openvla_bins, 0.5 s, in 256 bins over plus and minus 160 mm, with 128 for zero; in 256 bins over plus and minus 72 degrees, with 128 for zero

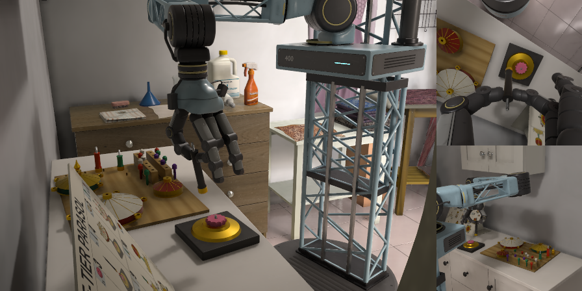R -48 30 920, 2 95 30, 72 19 -66, 12, tips 0 -21 158, 30 94 177, 0 14 159, -30 95 176. Base. Camera 1283, -2 -95 -30

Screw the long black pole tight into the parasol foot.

145 138 106 128 126 127 0 128 128 128 128 128 128 128 128 128 128 128 128 128 128 128
